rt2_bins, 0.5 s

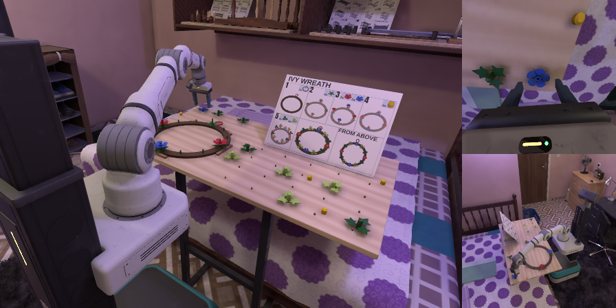R 782 333 61, 22 4 -97, -17 99 0, 67. Base. Camera -304 -523 506, 75 46 -47, 54 -84 4

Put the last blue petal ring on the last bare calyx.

0 128 128 113 128 128 128 101 128 128 128
